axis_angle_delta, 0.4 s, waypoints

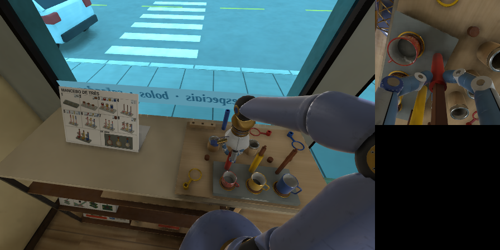R 406 28 148, 2 -2 -100, 99 -11 2, 19, tips 0 -17 146, 15 9 146, -16 9 146. Base. Camera 20 161 698, 69 9 -72, 12 -99 0

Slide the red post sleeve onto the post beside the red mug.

position: 0.0 0.0 0.1; rotation: -0.26 -0.83 0.50 0.1; gripper: 2.0; thumb: 0.0 -0.1 0.0; index: 0.1 0.1 0.0; middle: -0.1 0.0 0.0
base: 0.0 0.0 0.0
